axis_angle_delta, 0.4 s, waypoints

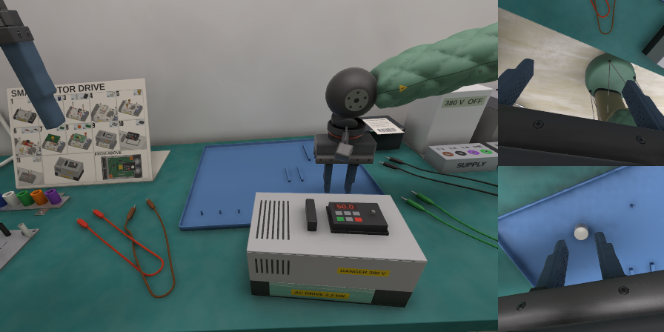R 687 -16 907, 0 0 -100, 28 96 0, 34. L 532 445 1183, 0 0 -100, 0 -100 0, 110. Camera 278 228 1251, 84 -10 -53, -16 -98 -7

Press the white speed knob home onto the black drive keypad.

right position: 0.0 0.0 -0.5; rotation: 0.17 -0.99 0.01 0.3
left position: -0.1 0.0 0.0
